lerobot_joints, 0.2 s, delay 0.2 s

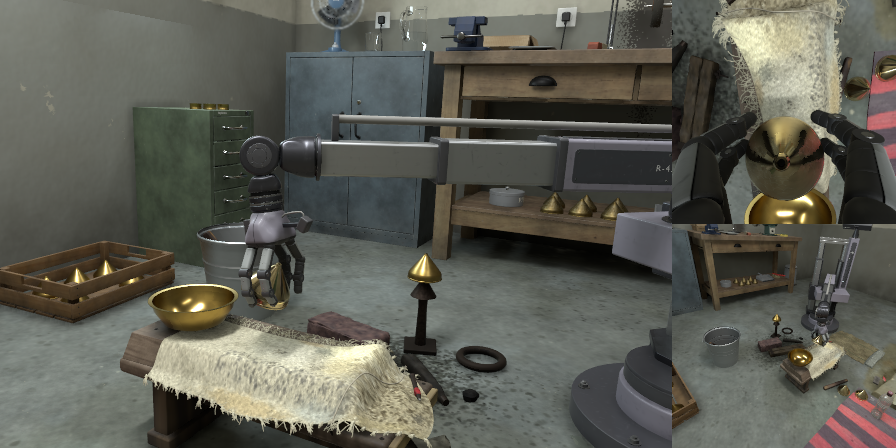R joints 13 189 189 6 -98 -55, 861 -160 324, -11 12 -99, 73 68 0, 60, tips 18 -38 147, 18 38 147, -18 50 147, -18 -49 147. Torso joints 237. Camera 1055 792 662, -29 -93 -21, -96 29 3
{"j1.pos": 12.8, "j2.pos": 189.4, "j3.pos": 189.3, "j4.pos": 5.6, "j5.pos": -97.6, "j6.pos": -55.1, "grip.pos": 48, "thumb_x.pos": 18.3, "thumb_y.pos": -37.9, "thumb_z.pos": 146.7, "index_x.pos": 18.4, "index_y.pos": 38.0, "index_z.pos": 146.8, "middle_x.pos": -18.4, "middle_y.pos": 49.8, "middle_z.pos": 146.7, "ring_x.pos": -18.4, "ring_y.pos": -49.3, "ring_z.pos": 147.1, "t1.pos": 236.9}

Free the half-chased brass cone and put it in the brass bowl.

{"j1.pos": 16.0, "j2.pos": 231.2, "j3.pos": 231.2, "j4.pos": 5.0, "j5.pos": -97.6, "j6.pos": -58.4, "grip.pos": 47, "thumb_x.pos": 18.2, "thumb_y.pos": -38.1, "thumb_z.pos": 146.6, "index_x.pos": 18.4, "index_y.pos": 38.0, "index_z.pos": 147.0, "middle_x.pos": -18.4, "middle_y.pos": 0.0, "middle_z.pos": 134.7, "ring_x.pos": -18.4, "ring_y.pos": 0.5, "ring_z.pos": 134.3, "t1.pos": 237.0}
